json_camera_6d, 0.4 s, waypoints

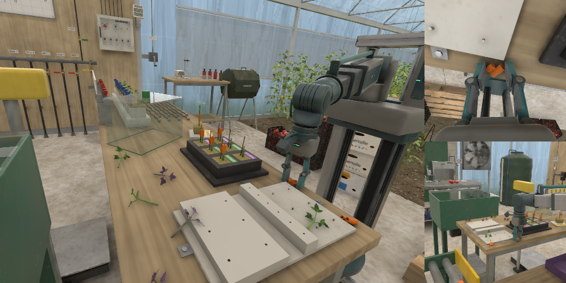R 228 107 612, -7 93 35, -69 -30 66, 32. Camera 1174, 7 -93 -35
{"arm": {"position": [0.228, 0.107, 0.612], "rotation": [-0.725, 0.193, -0.661, -0.685, -0.298, 0.664], "gripper": 0.032}}

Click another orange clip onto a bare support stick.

{"arm": {"position": [0.220, 0.071, 0.614], "rotation": [-0.886, 0.081, -0.456, -0.456, -0.327, 0.828], "gripper": 0.029}}
